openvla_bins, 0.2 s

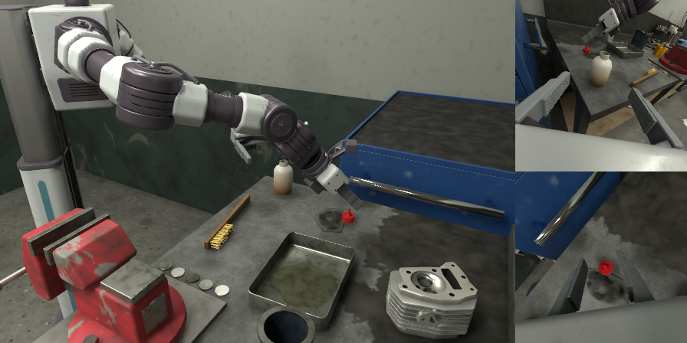R 219 66 889, 65 57 50, 31 41 -86, 48. L 25 -46 1089, 42 59 -69, -90 19 -38, 104. Camera 1358, 0 -90 -43

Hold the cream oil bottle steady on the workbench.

128 143 135 128 128 128 102 140 146 108 129 128 128 181
